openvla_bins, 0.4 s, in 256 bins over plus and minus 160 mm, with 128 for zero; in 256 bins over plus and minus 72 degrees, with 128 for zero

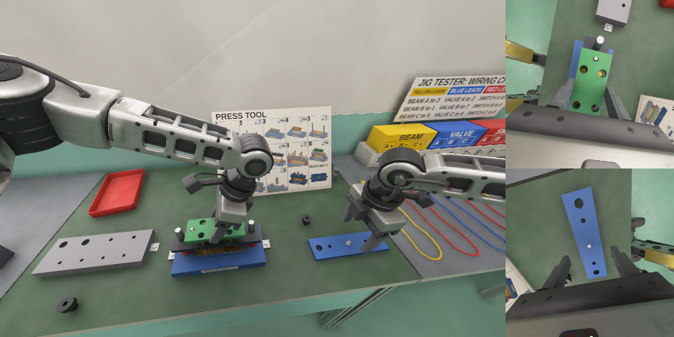R 265 162 442, 0 78 62, 14 62 -77, 74. L -86 133 404, -42 74 53, -12 -62 78, 56. Base. Camera 477, 0 -78 -62

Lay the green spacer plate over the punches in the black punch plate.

128 128 128 128 128 128 172 127 139 137 128 128 128 105 128 128 128
